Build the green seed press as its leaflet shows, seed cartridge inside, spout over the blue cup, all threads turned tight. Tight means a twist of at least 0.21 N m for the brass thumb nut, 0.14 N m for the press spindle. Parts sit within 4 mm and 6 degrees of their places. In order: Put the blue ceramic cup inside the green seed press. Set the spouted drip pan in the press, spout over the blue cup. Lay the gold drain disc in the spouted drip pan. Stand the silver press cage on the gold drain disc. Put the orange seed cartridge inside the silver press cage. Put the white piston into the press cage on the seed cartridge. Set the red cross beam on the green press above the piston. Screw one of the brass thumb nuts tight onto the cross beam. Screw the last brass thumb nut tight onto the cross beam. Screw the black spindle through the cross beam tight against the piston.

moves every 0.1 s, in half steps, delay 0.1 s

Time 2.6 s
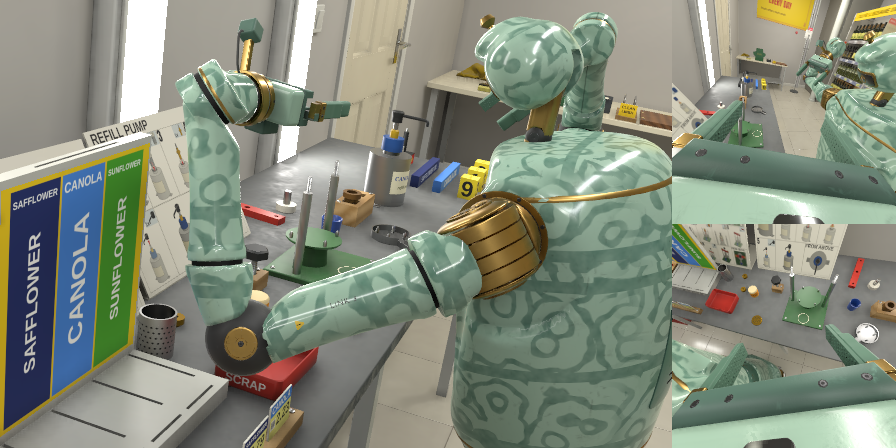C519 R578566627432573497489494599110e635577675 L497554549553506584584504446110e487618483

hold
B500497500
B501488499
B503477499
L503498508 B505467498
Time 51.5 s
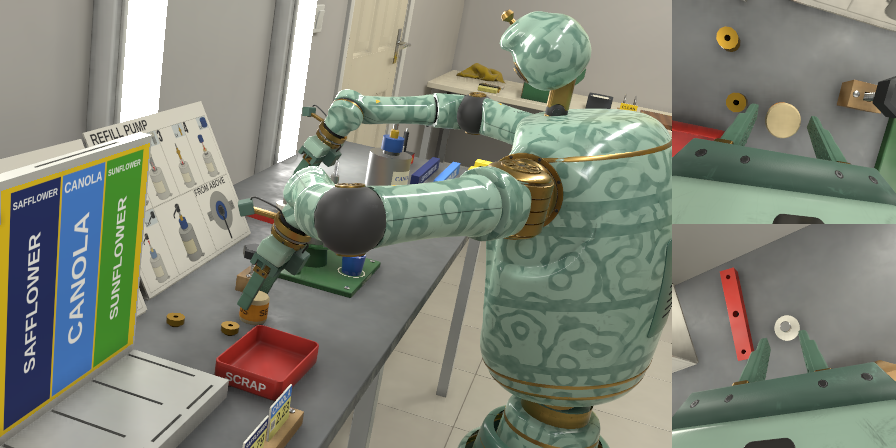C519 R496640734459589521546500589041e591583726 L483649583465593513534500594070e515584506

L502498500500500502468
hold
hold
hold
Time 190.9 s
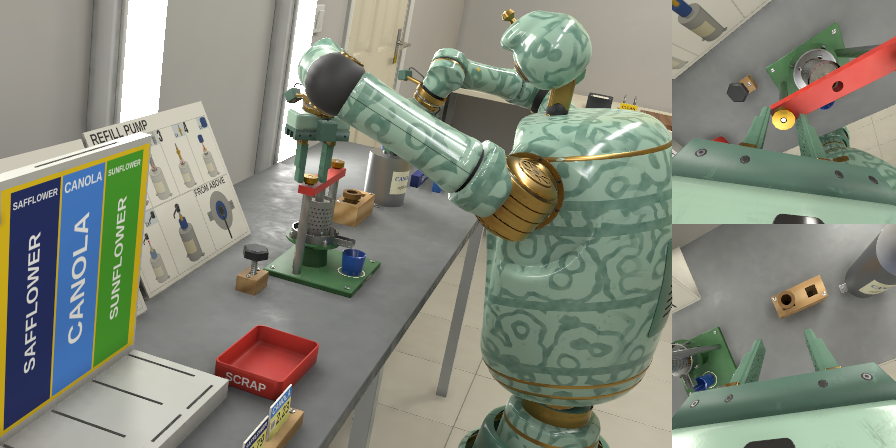C519 R547609719464591522552500586056e632570738 L502609634499600501577500564037e505552561

L502498500500388500500
L502498500498388500500
L502500500498388500500
L502500500500388500500
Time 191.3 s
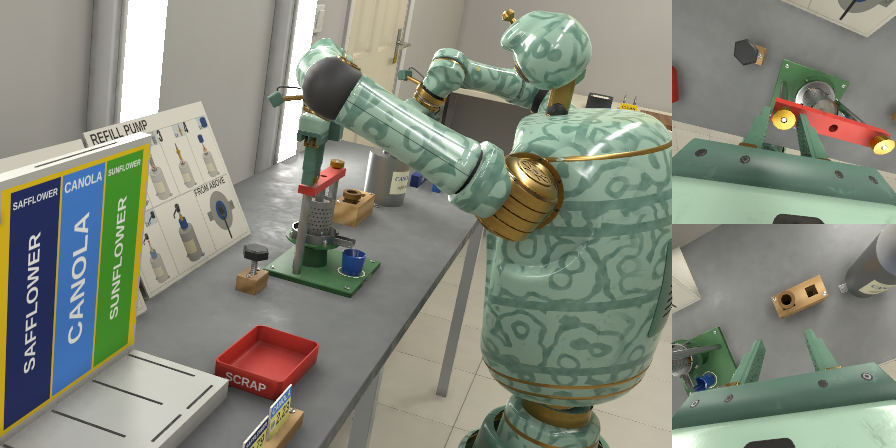C519 R547609719464591522552500586056e632570738 L502609634499600501503500600037e505553561

L500500498500390502500
L500498498500394502500
L502498500500434500500
hold
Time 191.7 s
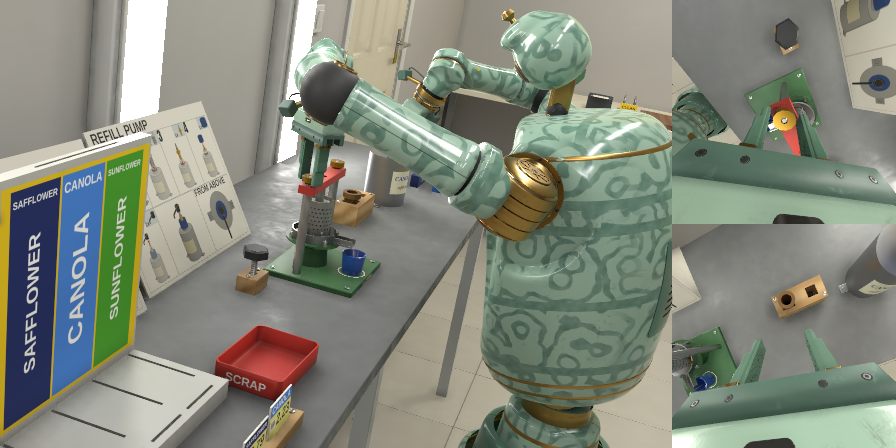C519 R547609719464591522552500586056e632570738 L502609634499600501433498574037e504555561

L500500500500496500500
L500500500500500500500
L502498500500502500484
L501498498500506500500
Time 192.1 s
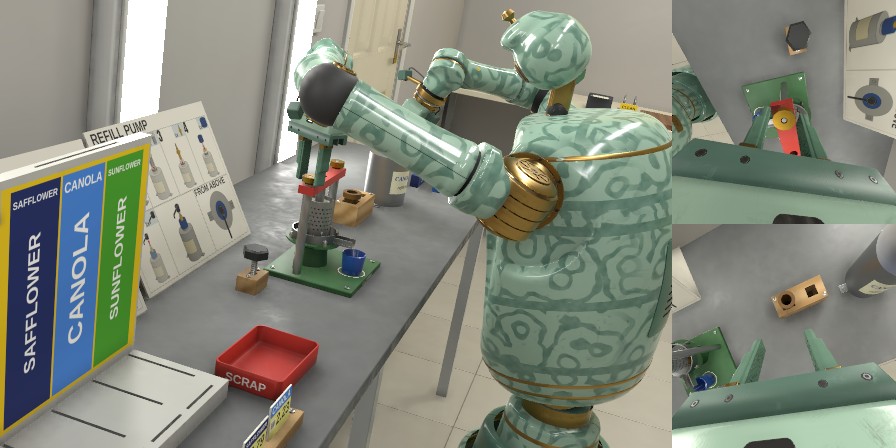C519 R547609719464591522552500586056e632570738 L502609634499600501430499571035e504555561

L501498498500518500500
L501498498500554500500
L501498498500590500500
L501498498500608500490
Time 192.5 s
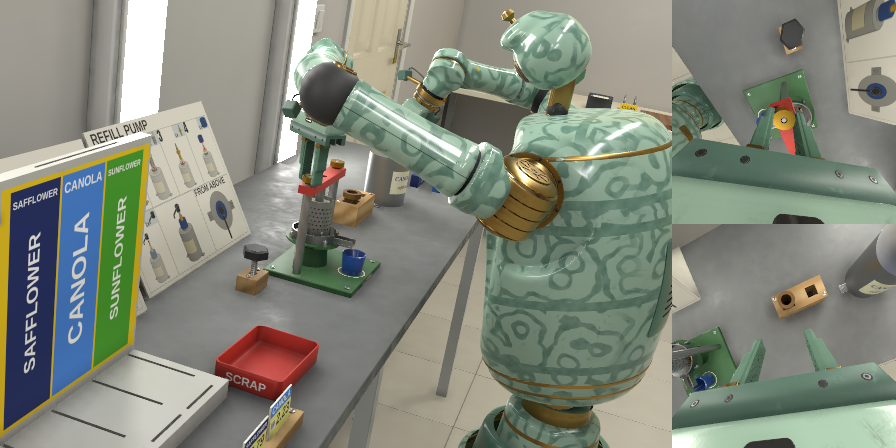C519 R547609720464591522552500586056e632570738 L502609634499600501452499588027e504554561

L502498500500612500500
L502498500500612500500
L502498500500608500500
L502498500500610500500
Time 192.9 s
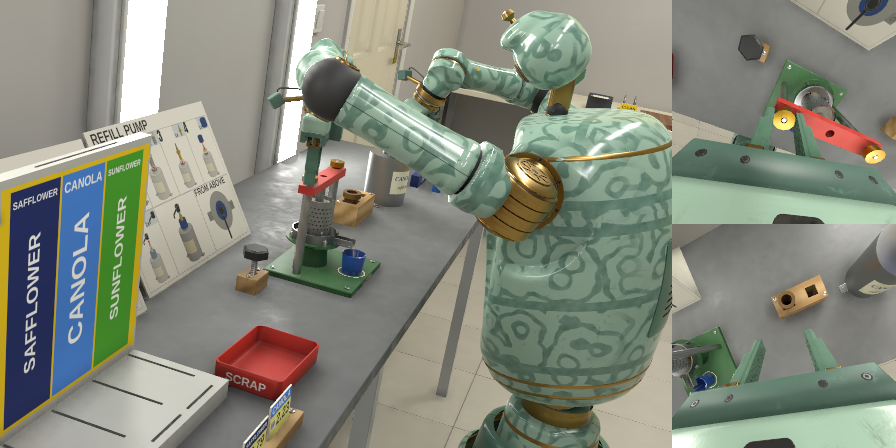C519 R547609719464591522552500586056e632570738 L502609634499600501532500595027e505553561

L502498500500612500500
L502498500500610498500
L502498500500612498500
L502498500500610500500
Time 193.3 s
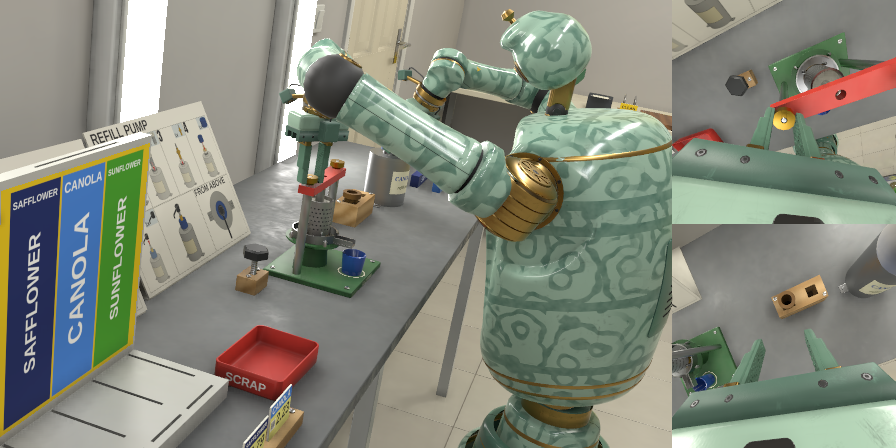C519 R547609719464591522552500586056e632570738 L502609634499600501591501541027e505551561

L502498500500612500500
L502498500500610498500
L502498500500610498500
L504498499500610498500
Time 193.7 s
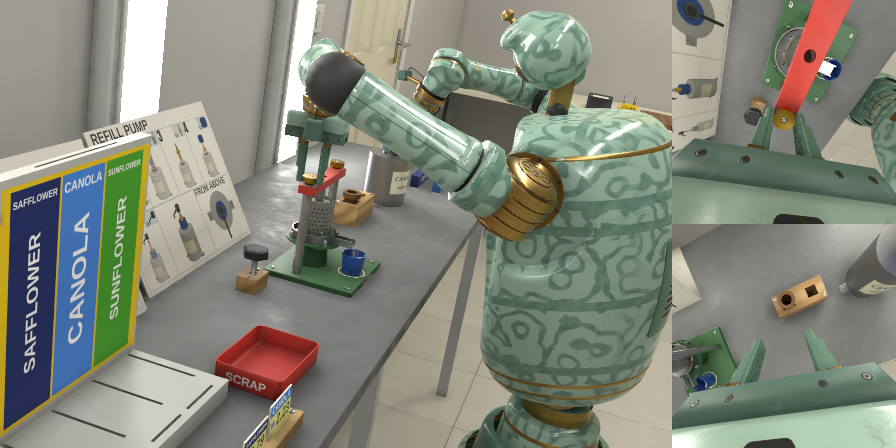C519 R547609719464591522552500586056e632570738 L502609634499600500592501461027e506550561

L504498499500610498500
L504498499500612498500
L504498499500610498500
L504500499500612498500
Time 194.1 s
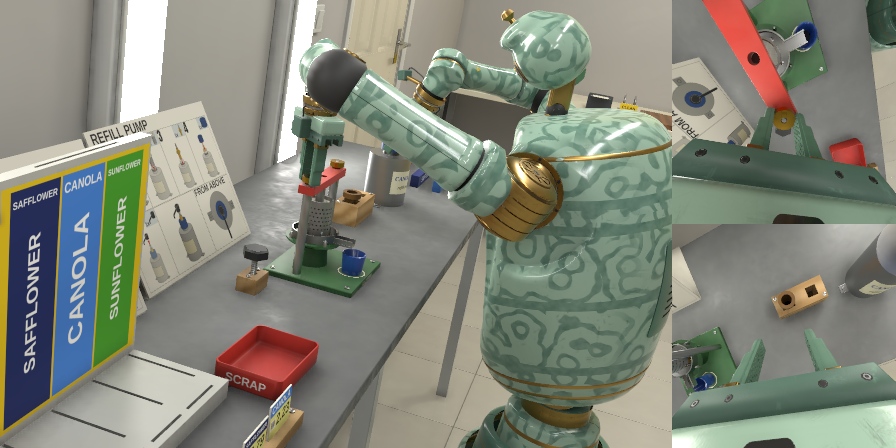C519 R547609719464591522552500586056e632570738 L502609634499600501534501406027e506550561

L504500499500612498500
L504500499500608498500
L504500499500606498500
L504500499500580498500
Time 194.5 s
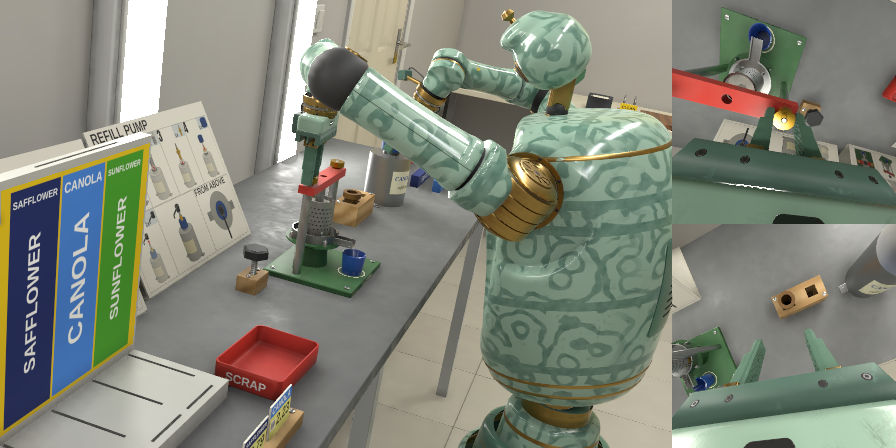C519 R547609719464591522552500586056e632570738 L502609634499600501455500411027e507549561

L503498497498550499510
L503498497498516499500
L504498499500484500500
L502500500500440500500
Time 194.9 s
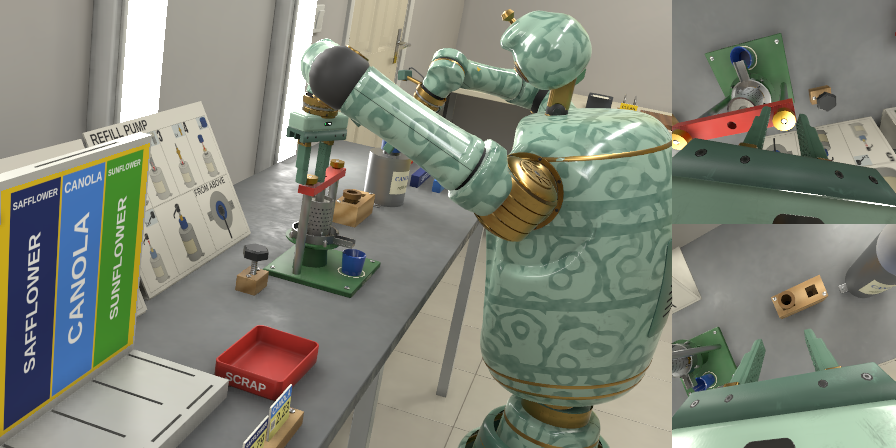C519 R547609720464591522552500586056e632570738 L502609634499600500431499428037e507549561

L500500498500404500500
L500500500500390500500
L502498500500386500500e502496500
L502498500500388500500
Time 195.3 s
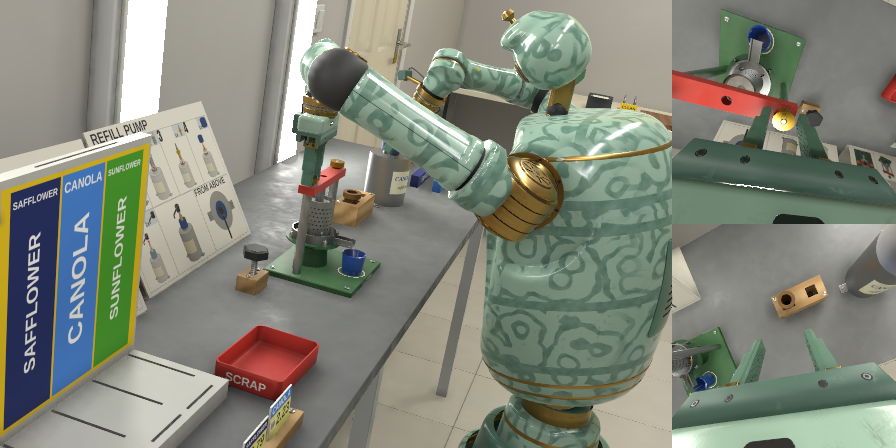C519 R547609719464591522552500586056e632570738 L502609634500600500493500400037e507549561

L500498500500388502500
L500500498500386502500
L501500498500386500500
L502498500500388500500
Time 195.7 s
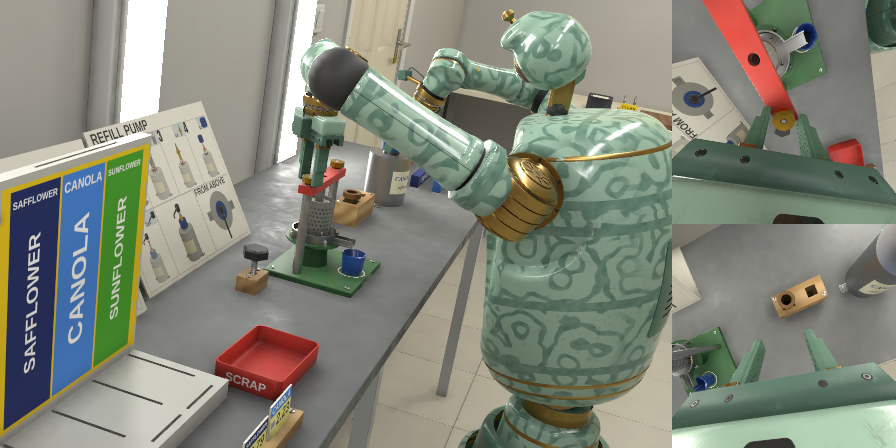C519 R547609719464591522552500586056e632570738 L502609634499600501570501429037e506550561

L500498500500388500500
L500500500500388500500
L500500500500388502500
L502498500500388502500
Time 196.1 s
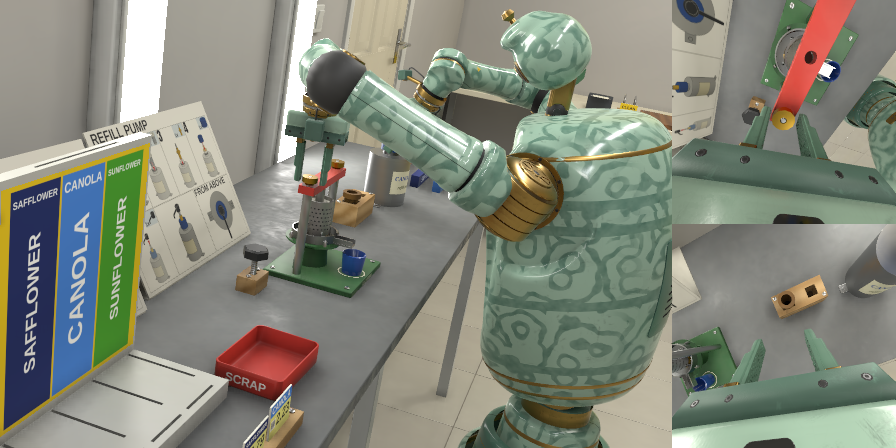C519 R547609719464591522552500586056e632570738 L502609634500600501600500504037e506551561

L502498500500388500500
L501500498500388500500
L500500498500388500500
L502498500500388500500
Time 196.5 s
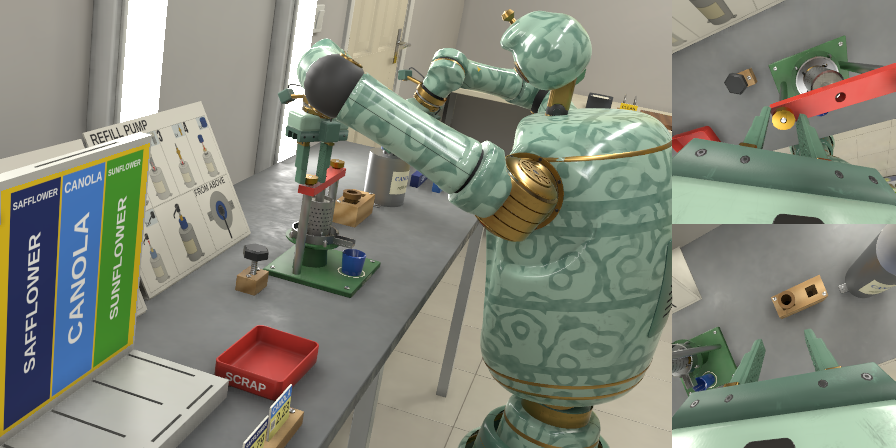C519 R547609719464591522552500586056e632570738 L502609634499600501564500577037e505552561

L502498500498386500500
L500500500498388500500
L500500500500388500500
L502500500500386502500
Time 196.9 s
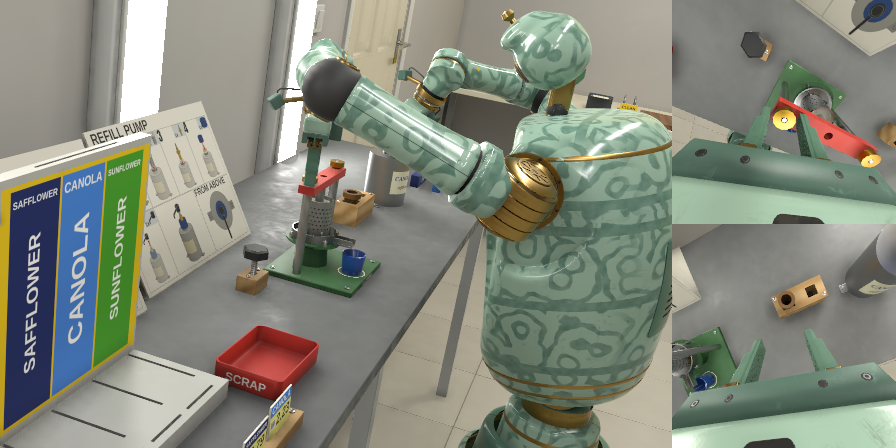C519 R547609720464591522552500586056e632570738 L502609634499600500485499599037e504554561

L502498500500394500500
L502498500500434500500
L500500498500476500500
L501500498500496500500
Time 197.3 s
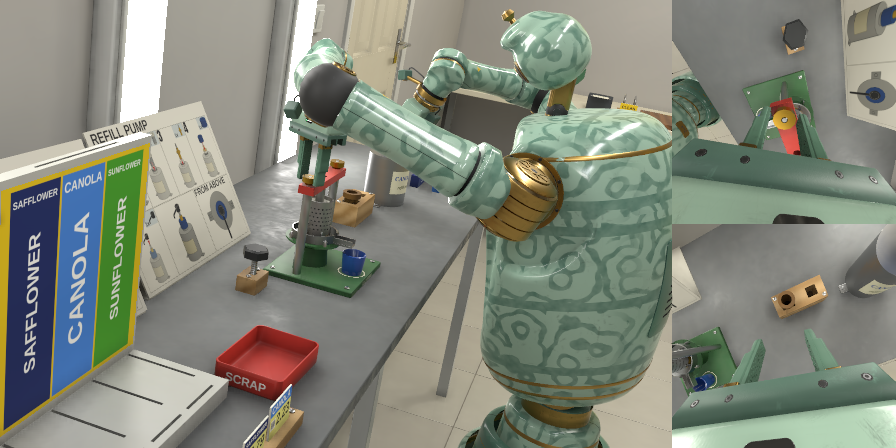C519 R547609719464591522552500586056e632570738 L502609634499600501431499573037e504555561

L502498500
hold
L500498500500502500484
L500498500500506500500
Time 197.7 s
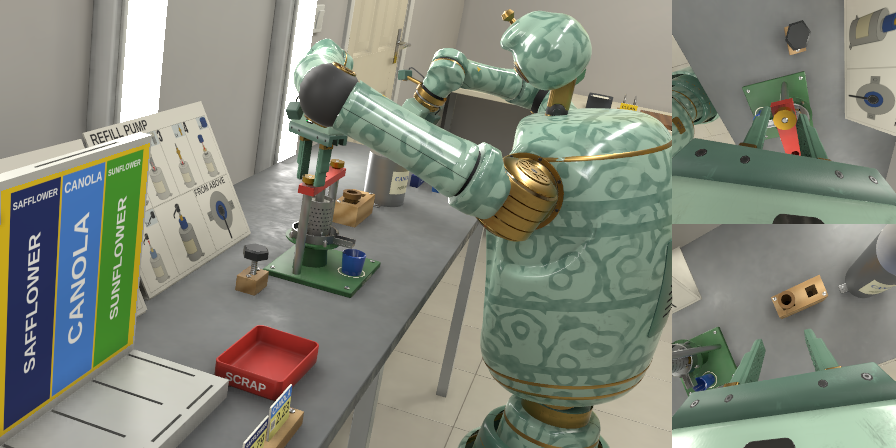C519 R547609720464591522552500586056e632570738 L502609634499600501431499572028e504555561

L502498500500518500500
L502498500500556500500
L502498500500592500500
L502498500500610500490
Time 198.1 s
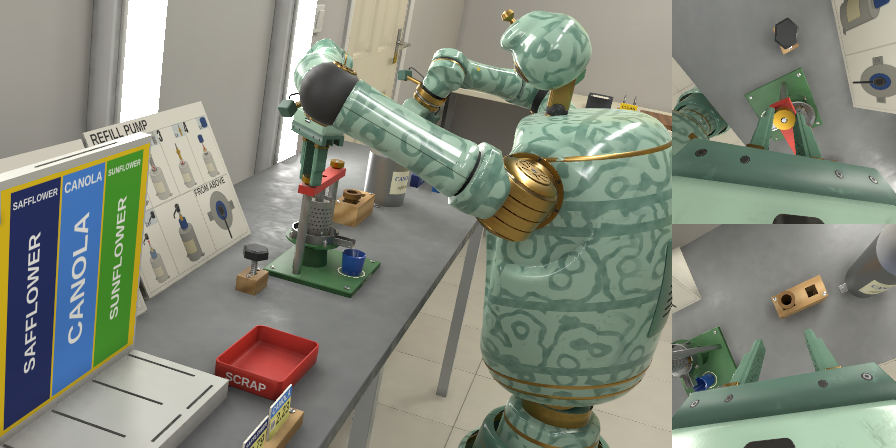C519 R547609719464591522552500586056e632570738 L502609634499600501463499593027e504555561

L502498500500614500500
L500498500500612500500
L500498500500614500500
L500498500500616500500
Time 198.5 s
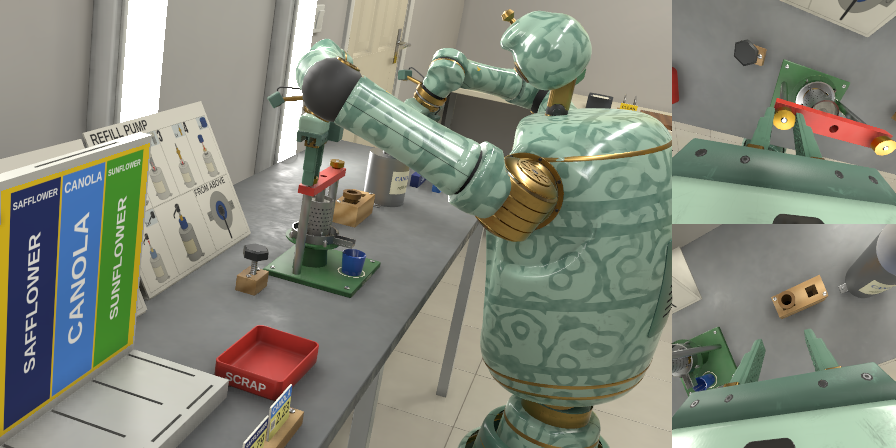C519 R547609719463591522552500586056e632570738 L502609634499600501546500589027e505553561

L502498500500612500500
L502498500500614500500
L502498501500612500500
L502498501500612498500
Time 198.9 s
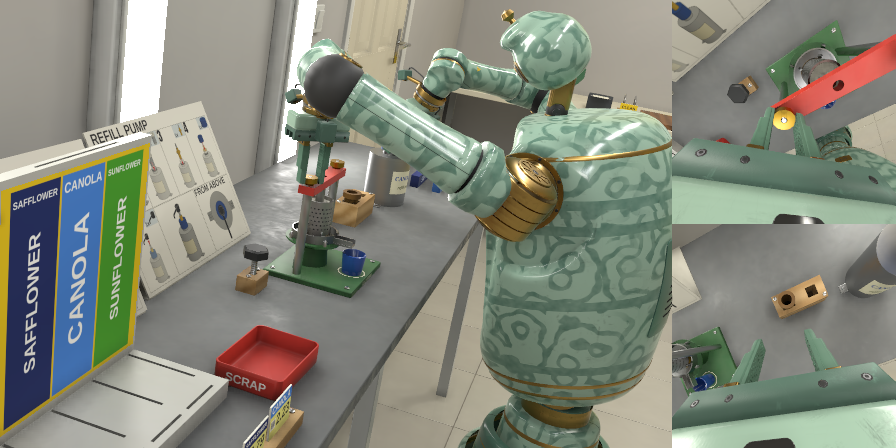C519 R547609719464591522552500586056e632570738 L502609634499600501597501526027e505552561

L502498501500616498500
L502498501500614500500
L502498501500614498500
L502498501500614498500
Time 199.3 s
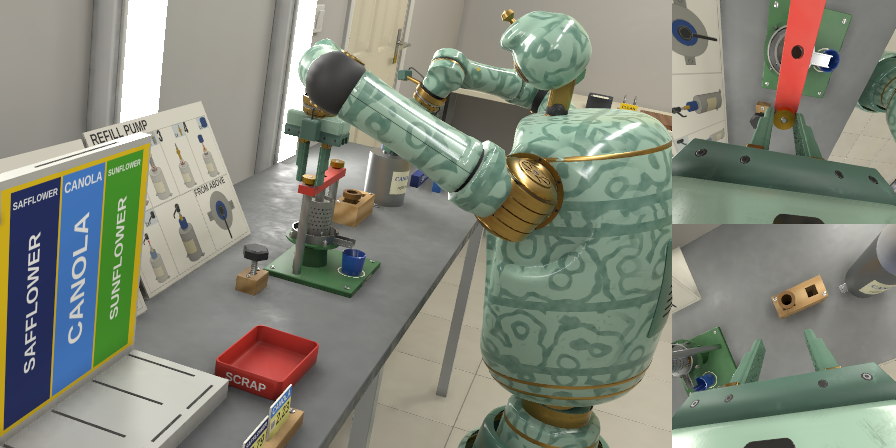C519 R547609719464591522552500586056e632570738 L502609634499600500583501444027e506550561

L502498501501610498500
L504498501501590498500
L504498501500566498500
R502500500 L504498499500554500500
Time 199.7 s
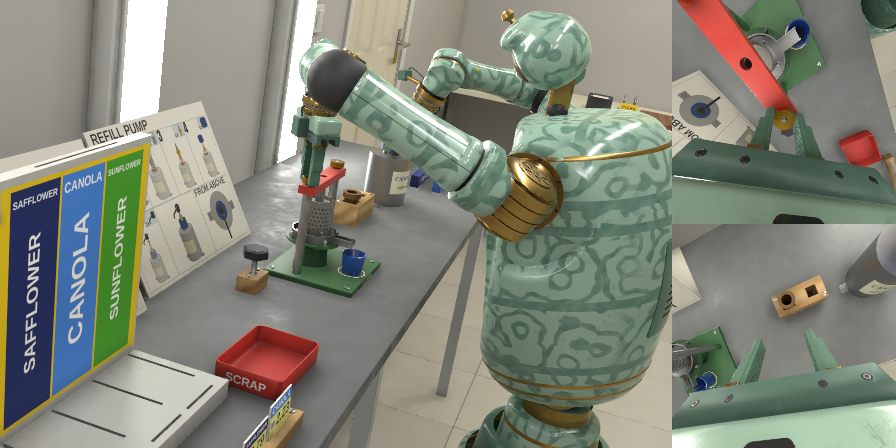C519 R547609719464591522552500586056e632570738 L502609634499600500530501405027e506550561

L504498499500550500500
L504498499500552498500
L504498499500552498500
L504498499500552500500
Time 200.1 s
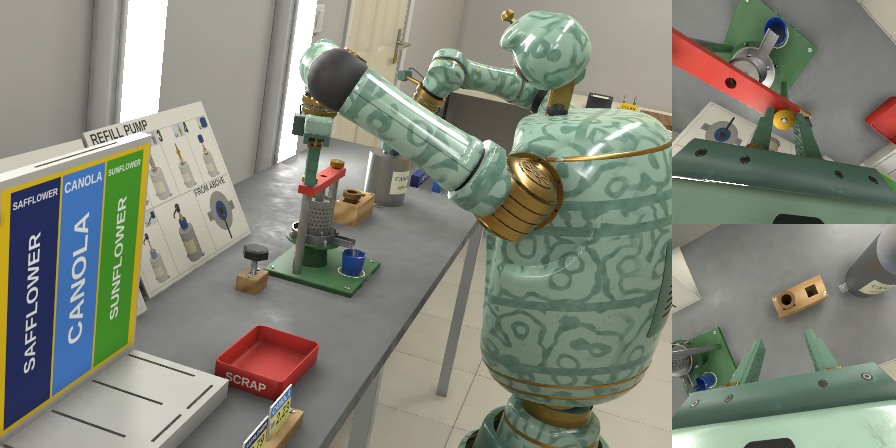C519 R547609719464591522552500586056e632570738 L502609634499600500493500400027e506550561

L504498499500550500500
L502498500500490500500
L500498500500470500500
hold
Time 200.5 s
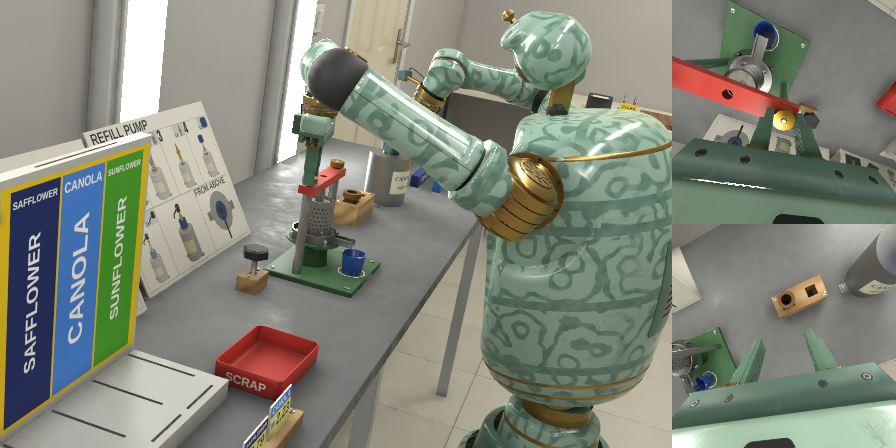C519 R547609719464591522552500586056e632570738 L502609634499600500487500401027e506550561

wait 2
L500498500500504500500
L500498500500508500500
L500498500500508500500
hold
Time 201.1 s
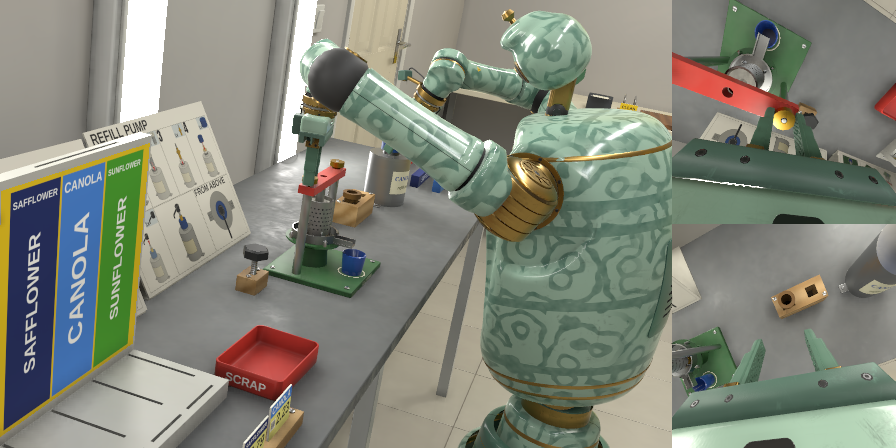C519 R547609719464591522552500586056e632570738 L502609634499600500485500401027e506550561

hold
L502498500500502500523
hold
hold
hold
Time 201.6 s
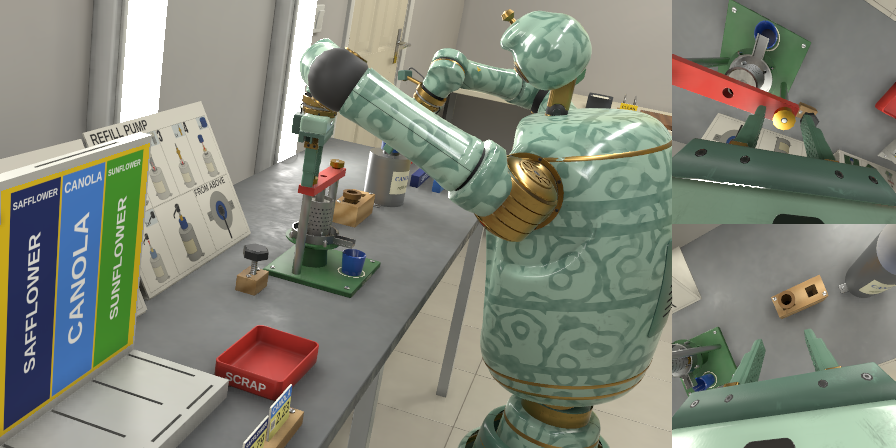C519 R547609719464591522552500586056e632570738 L502609634499600500484500401050e506549561

hold
hold
L500482498
L500464498
L499460496500490500500
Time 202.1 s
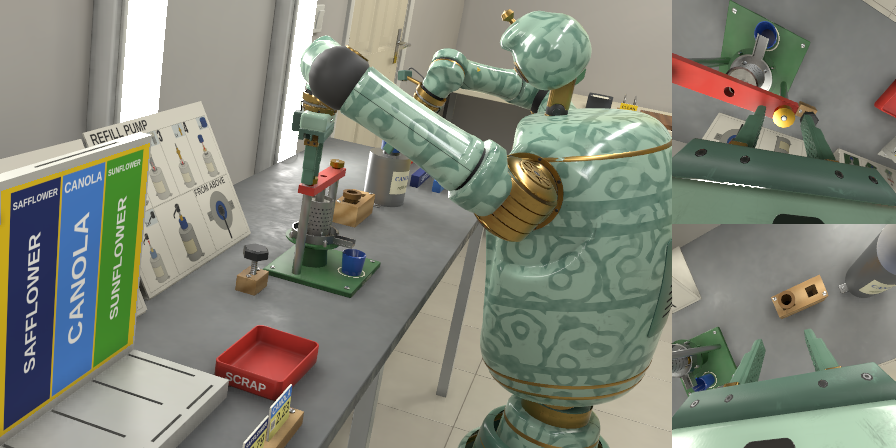C519 R547609719464591522552500586056e632570738 L502605634499600500484500401050e507548561

L494468493500474500500
L484478485500456500500
L478486476498440500500
L473494474498426500500
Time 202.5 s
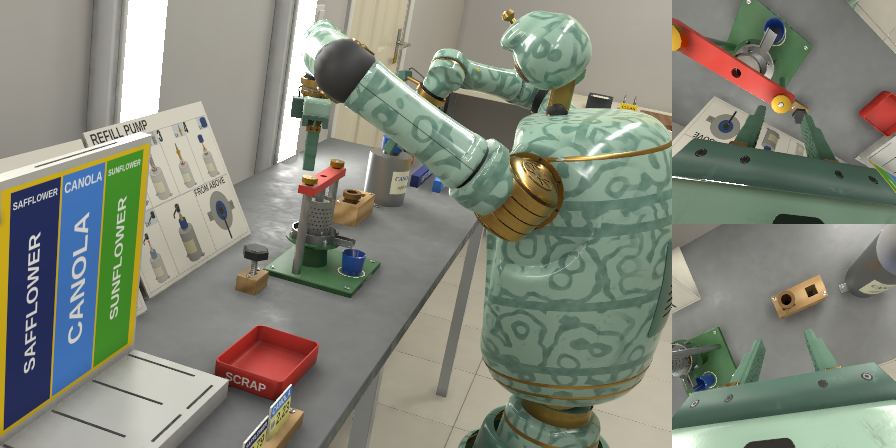C519 R547609719464591522552500586056e632570738 L499600631500600500515500401050e508546559

L473498474499420502504
L473502474499416502500
L476502477500414500500
L476504479500416500500
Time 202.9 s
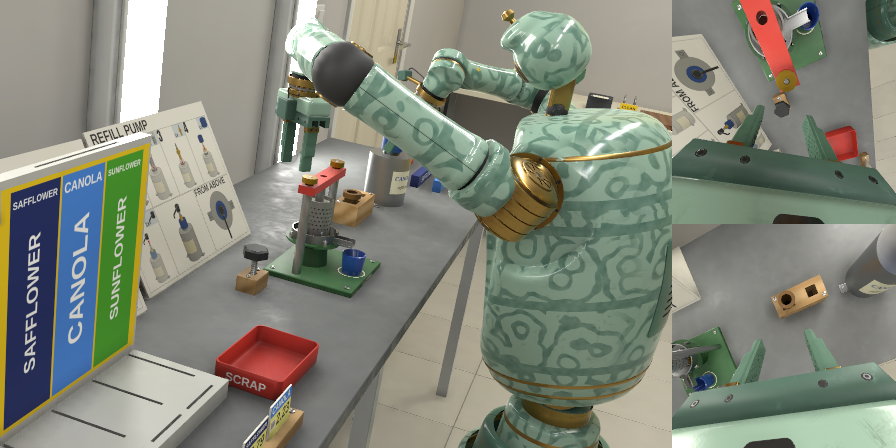C519 R547609719464591522552500586056e632570738 L493600626500600500570500428054e507547555

L477508481499416502504
L480514484499416502500
L484518485500416500500
L487520487500416500500
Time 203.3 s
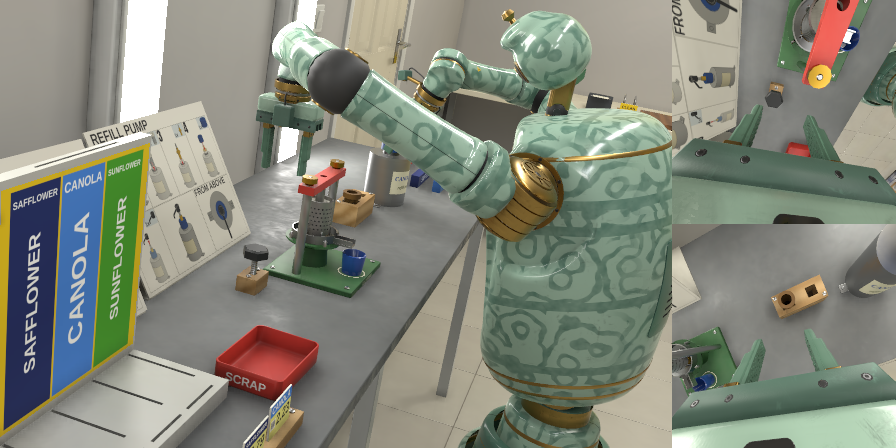C519 R547609719464591522552500586056e632570738 L488603622500600500598500482058e506550552

L489522490499414502503
L492524492499416502500
L494524491498416500500
L494526491500414500500
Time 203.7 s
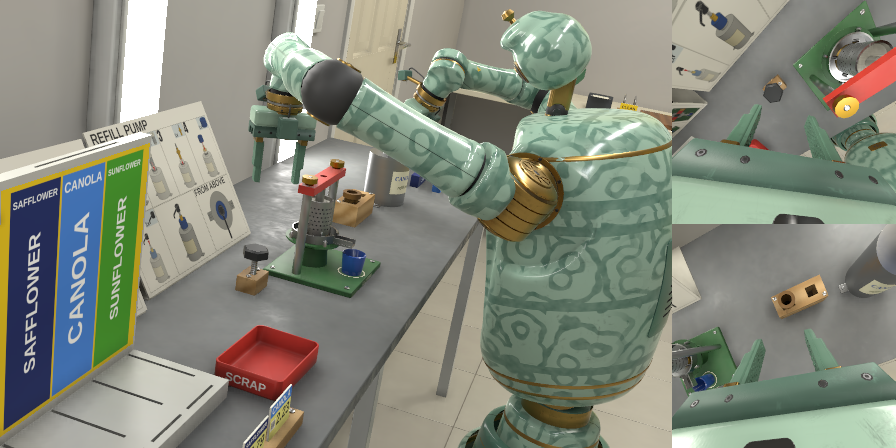C519 R547609719464591522552500586056e632570738 L486609620500600499590500544061e504554550

L494526491500414502504
L494528491499416502500e495516489
L496528491498416500500e496514493
L496528491498416500500
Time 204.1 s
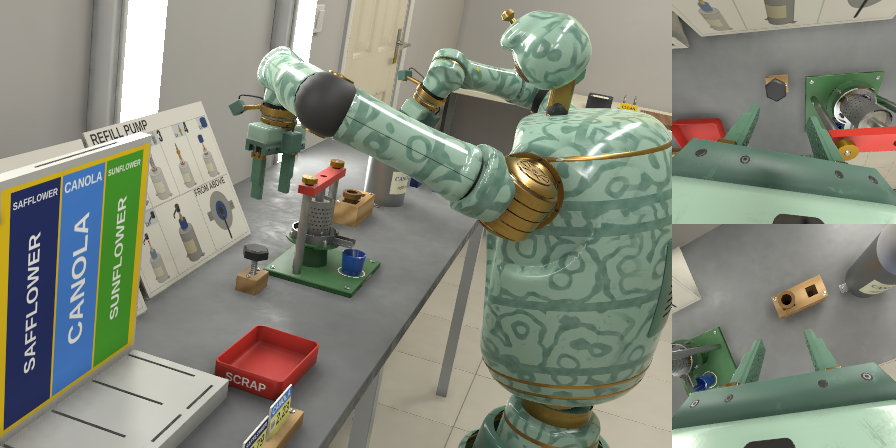C519 R547609719463591522552500586056e632570738 L484615618501600500545500589065e503557549

L494528491500416502500
L494530491500414502500
L496532491498416500500
L496536491498420500500
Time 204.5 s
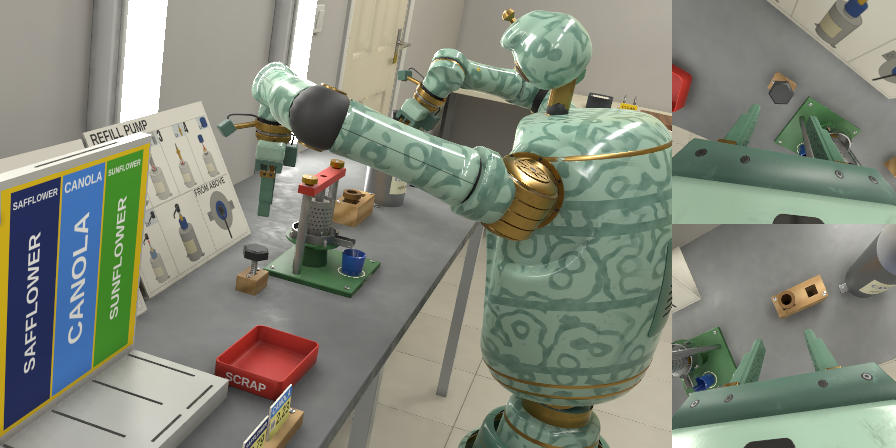C519 R547609719464591522552500586056e632570738 L483622617501600500484500599065e502563547

L496536491500426502500
L496532493500436502500
L497530495500450500500
L500530498500470500500
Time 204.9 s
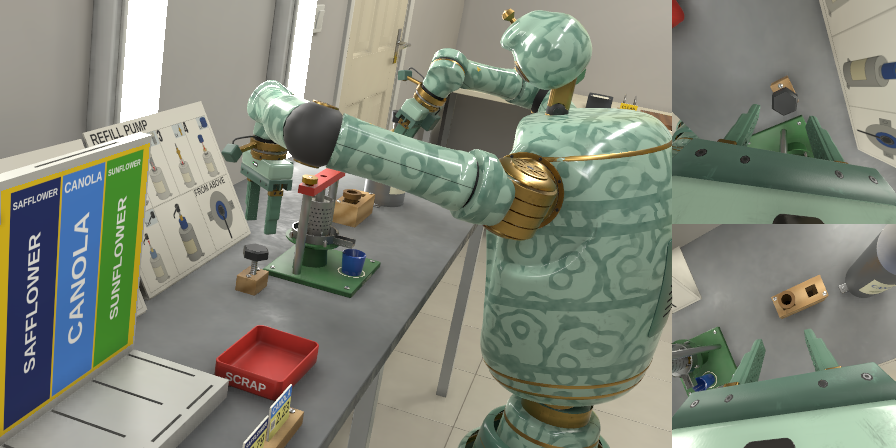C519 R547609719464591522552500586056e632570738 L482629615500600500440500580065e500568545

L501526498500486500500
L501518498
L500510500500498500500
hold
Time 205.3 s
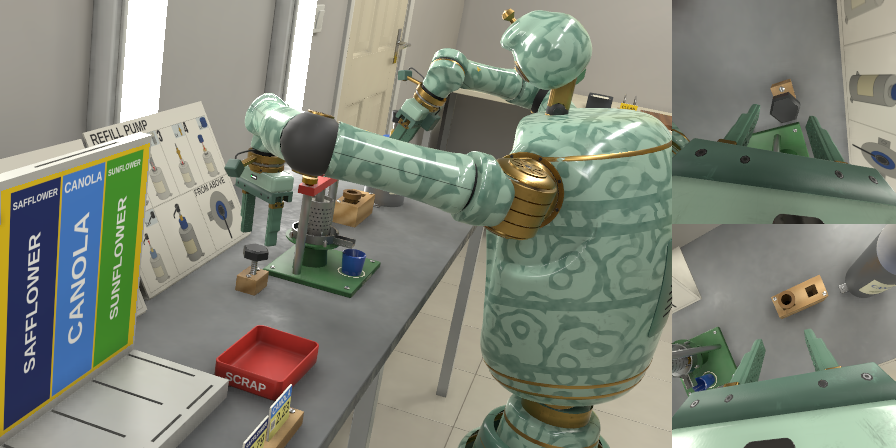C519 R547609719464591522552500586056e632570738 L481633615500600500435500576065e500571545

L502500500
hold
hold
hold
L500512500
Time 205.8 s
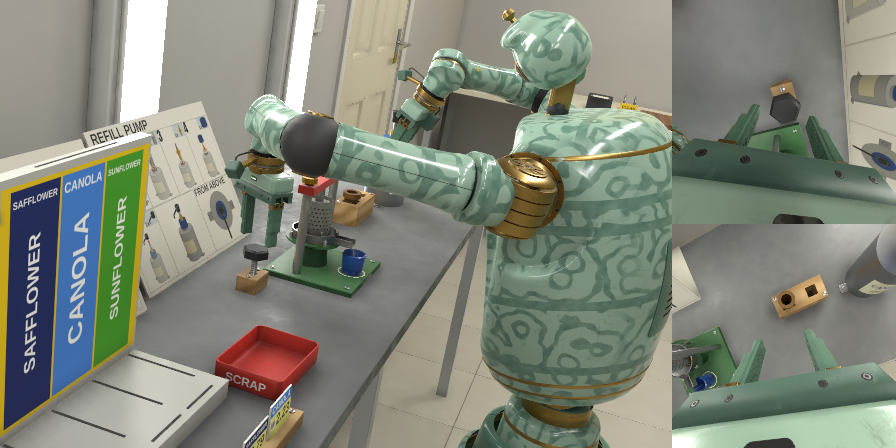C519 R547609719464591522552500586056e632570738 L482634615501600500435500576065e500571545

L500526500
L502532500
L502530500
L502524500
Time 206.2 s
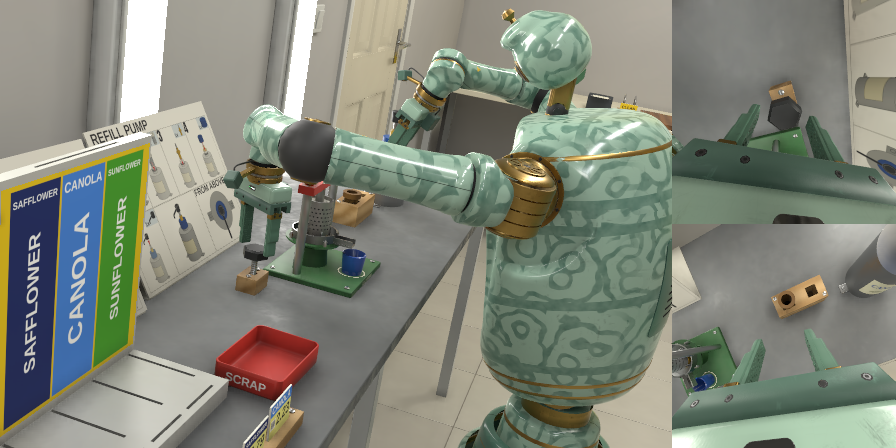C519 R547609719464591522552500586056e632570738 L482640615501600500435500576065e500574546

L500514500
L500508498
L501502498
hold
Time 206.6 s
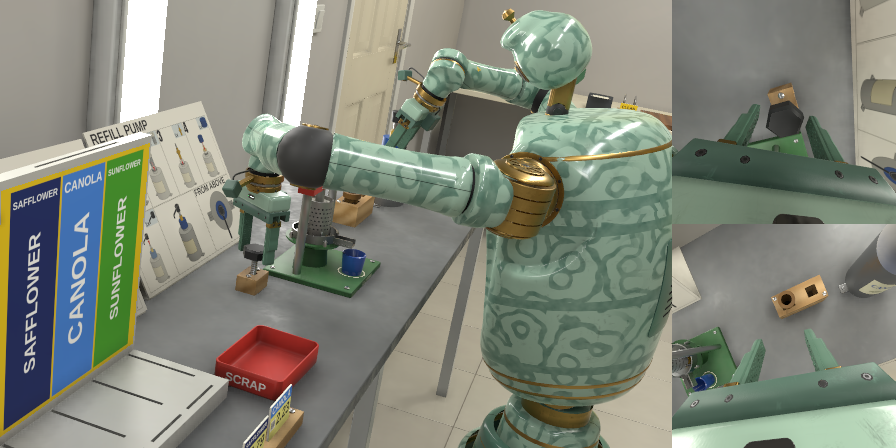C519 R547609719464591522552500586056e632570738 L481642615501600500435500576065e499576545

L500498500500498502468
L500498500
L502498500500500500500
hold
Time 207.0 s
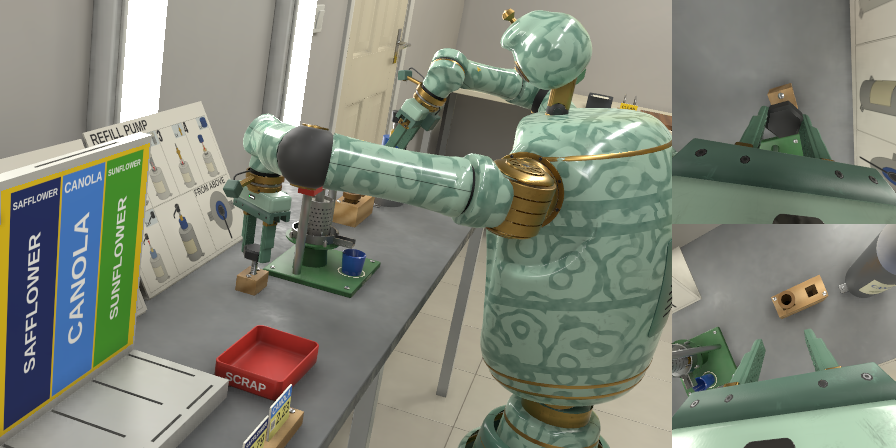C519 R547609719464591522552500586056e632570738 L481642615500600500435500576043e499576545

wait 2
L502478500
L500458500
L500450500
L499452502
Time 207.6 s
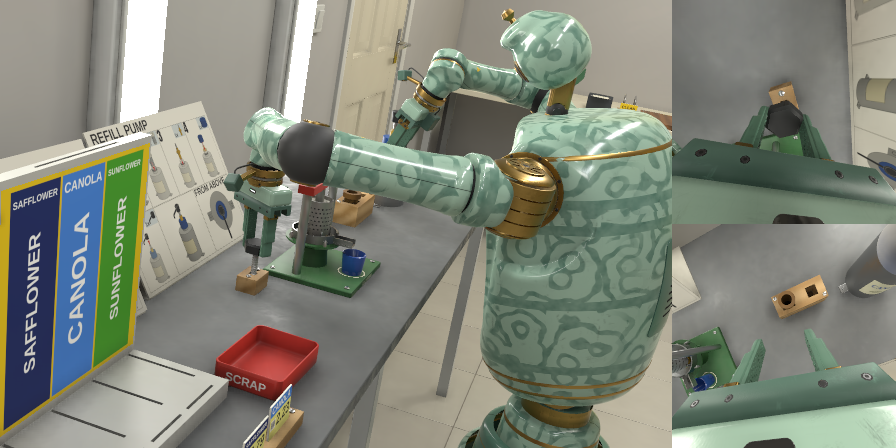C519 R547609719464591522552500586056e632570738 L481637615500600501435500576043e500572545

L495458515498496500500
L493458530498490500500
L493450549500480500500
L496440563500470500500
